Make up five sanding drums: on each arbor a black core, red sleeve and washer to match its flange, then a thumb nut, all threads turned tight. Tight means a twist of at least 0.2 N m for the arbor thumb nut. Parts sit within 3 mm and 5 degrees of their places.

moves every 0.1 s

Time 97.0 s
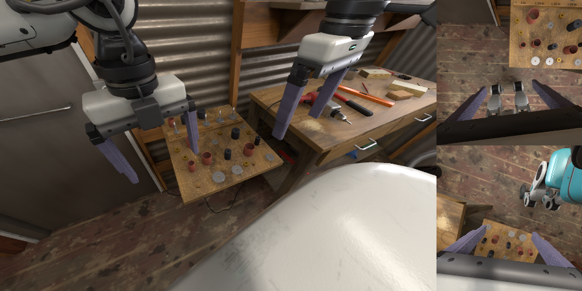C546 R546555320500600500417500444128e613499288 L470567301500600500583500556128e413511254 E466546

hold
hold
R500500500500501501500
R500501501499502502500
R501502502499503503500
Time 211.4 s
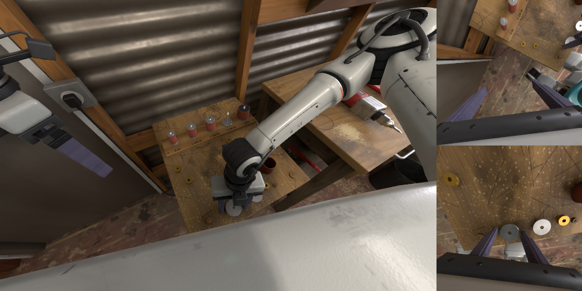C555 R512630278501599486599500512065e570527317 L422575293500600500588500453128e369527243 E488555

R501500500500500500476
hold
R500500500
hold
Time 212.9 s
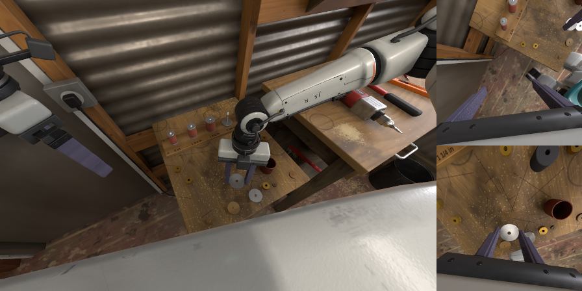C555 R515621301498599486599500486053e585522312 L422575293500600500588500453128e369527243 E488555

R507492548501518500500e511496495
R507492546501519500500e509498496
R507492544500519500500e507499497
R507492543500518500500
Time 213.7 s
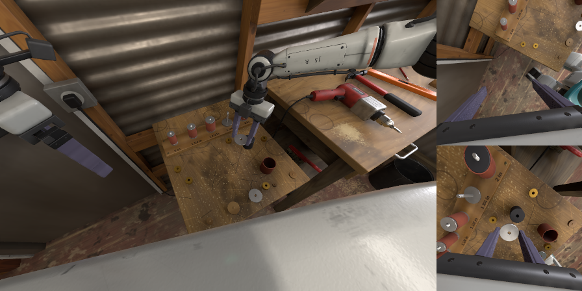C555 R522614340491599489576500435053e589522311 L422576293500600500588500453128e369527243 E488555

R507492545501518500500
R507492547501519500500
R508492549500518500500
R509491552501518500500
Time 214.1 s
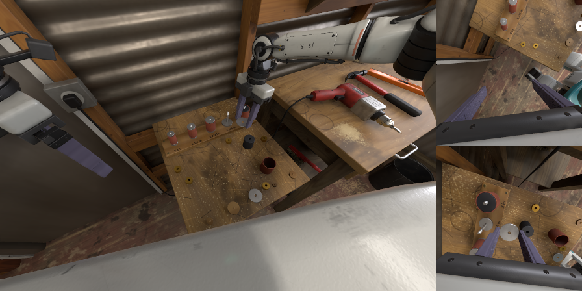C555 R525610357489599491558500419053e583524313 L422576293500600500588500453128e369527243 E488555

R508490552501517500500
R507492545501513499500
R506495535501509499500
R504499522501506500500
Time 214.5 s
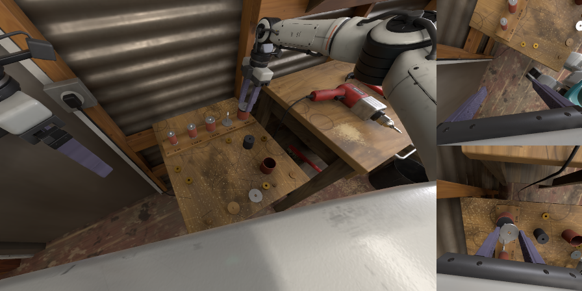C555 R528607379487599494537499407053e570528317 L422576293500600500588500453128e369527243 E488555

R503503511
R501504505
R500502502501500499500
hold
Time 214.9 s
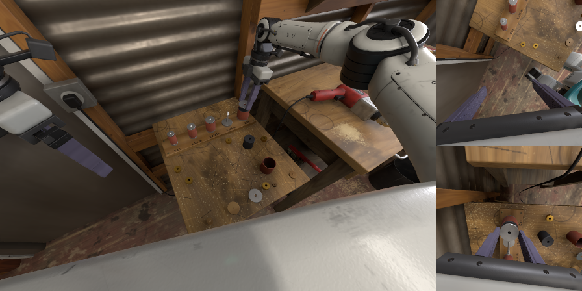C555 R529608382487599495535500406053e567530317 L423576293500600500588500453128e369527243 E488555

R500499500
hold
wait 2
R500501499
R499503499
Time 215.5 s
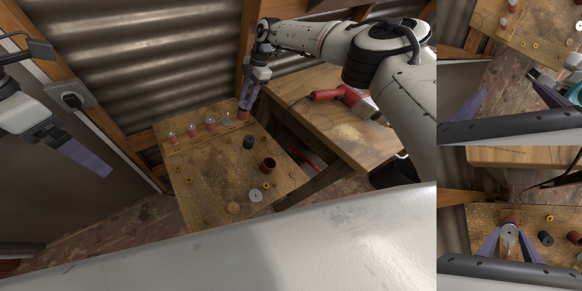C555 R529608382487599495535500406053e567530317 L422576293500600500588500453128e369527243 E488555

R499505500500496500500
R500505500500488500500
R500505500500483500500
R500505500500481500500
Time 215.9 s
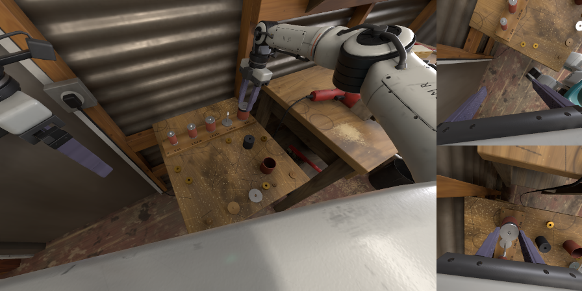C555 R529610382488599493552500415053e565532318 L422576293500600500588500453128e369527243 E488555

R500506500500485500500
R500505500
R500505499
R500502500
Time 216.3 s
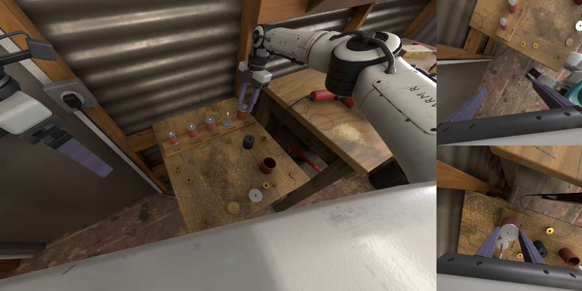C555 R529612382489599492560500420053e562534318 L422576293500600500588500453128e369527243 E488555

hold
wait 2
R500500500500500500511
hold
hold
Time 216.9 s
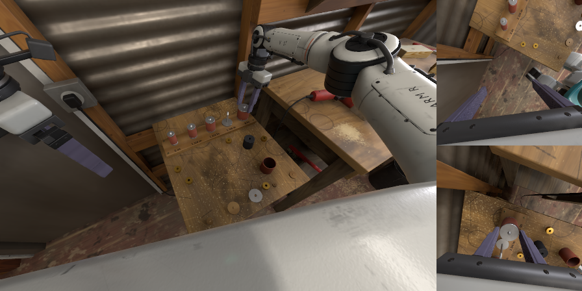C555 R529612382489599492560500420064e562534318 L422576293500600500588500453128e369527243 E488555

hold
hold
hold
R500490495
R501481489501500499494
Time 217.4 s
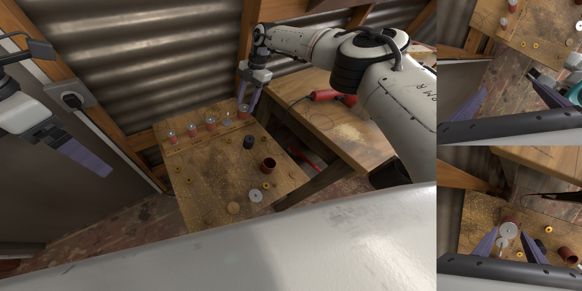C555 R529610380489599492560500420064e564533318 L423576293500600500588500453128e369527243 E488555

R502483479502500498500
R503493468502500497500e537475492
R504503459502500497500e537479490
R504510452502500497500e534482488
